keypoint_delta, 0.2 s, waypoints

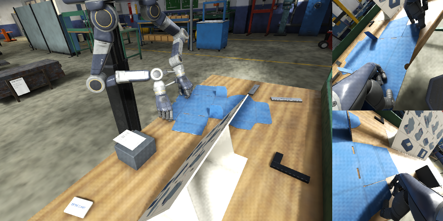R -33 522 757, -3 100 9, 30 10 -95, 18, tips 17 25 106, 17 72 108, 6 43 74, -10 40 66, -22 39 60. L 73 522 986, -6 100 8, -54 -10 83, 16, tips 17 -24 107, 17 -68 105, 6 -44 74, -10 -40 66, -21 -39 60. Base. Camera 521, -4 53 85, 100 8 0

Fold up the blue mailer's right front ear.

R503498506501500497499500506t500500500i500498501m500500500r500500500l501500500 L499506500495499508500501500t501500500i499497503m500500500r500500499l500500500 B500500500
